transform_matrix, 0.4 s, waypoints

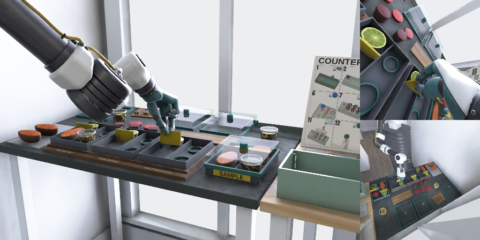R 379 -602 77, -26 -22 -94, 76 -65 -6, 0, tips 15 41 124, 24 53 126, 7 53 125, -10 43 56, -22 42 51. Base. Camera -722 -404 439, 94 -20 -28, -22 -98 -2
matrix: 0.594 0.760 -0.264 0.379 0.730 -0.647 -0.219 -0.602 -0.338 -0.063 -0.939 0.077; gripper: 0.000; thumb: 0.015 0.041 0.124; index: 0.024 0.053 0.126; middle: 0.007 0.053 0.125; ring: -0.010 0.043 0.056; little: -0.022 0.042 0.051
base: 0.000 0.000 0.000

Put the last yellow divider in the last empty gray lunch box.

matrix: 0.595 0.759 -0.264 0.382 0.730 -0.648 -0.218 -0.605 -0.336 -0.063 -0.940 0.075; thumb: 0.023 0.084 0.096; index: 0.017 0.027 0.111; middle: 0.004 0.031 0.111; ring: -0.010 0.043 0.055; little: -0.021 0.041 0.051
